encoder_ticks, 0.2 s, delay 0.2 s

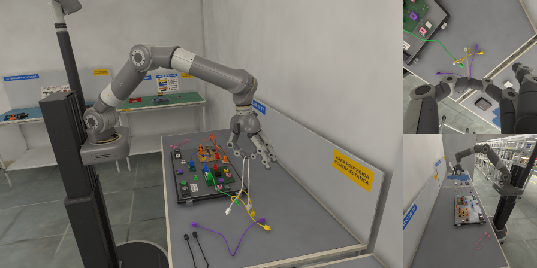R joints 31 42 -5 69 -20 77 -8, 626 -392 305, 5 -6 -100, 65 -75 8, 0, tips 0 -13 158, 30 94 176, 0 6 160, -30 94 176. Torso joints 882. Base. Camera 302 -1188 739, 18 92 -36, 98 -21 -6
2405,2521,1992,2832,1825,2927,1953,0,0,-13,158,30,94,176,0,6,160,-30,94,176,882,0,0,2048

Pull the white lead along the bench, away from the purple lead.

2394,2492,1985,2797,1796,3010,1927,0,0,-7,155,30,94,176,0,-4,155,-30,95,176,882,0,0,2048
